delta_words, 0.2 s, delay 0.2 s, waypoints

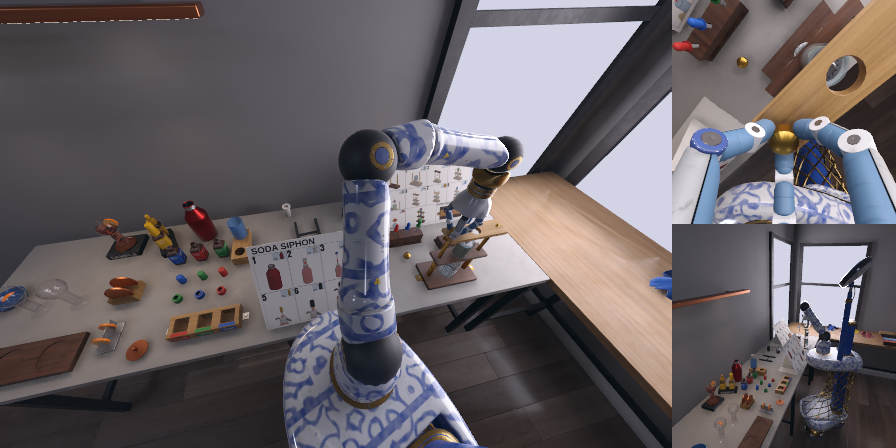R 356 510 430, 0 100 0, 44 0 -90, 20, tips 0 -18 146, 16 9 146, -16 9 146. Base. Camera 790, 0 75 67, 100 0 0

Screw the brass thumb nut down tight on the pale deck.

R right 0 cw 63 close 14t500512494i487493493m512492493 B500499500
